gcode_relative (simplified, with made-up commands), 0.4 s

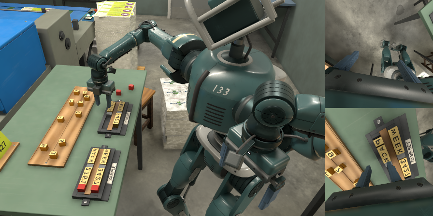R 308 -444 943, -1 0 -100, -69 72 1, 44. L 223 273 1192, 0 0 -100, 0 -100 0, 110. Base. Camera 548 459 1639, -41 -67 -62, -87 50 4

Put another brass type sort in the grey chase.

T1 G91 G1 X21.5 Y-74.4 Z1.3 A-0.3 B-0.1 C-28.9 S44.1
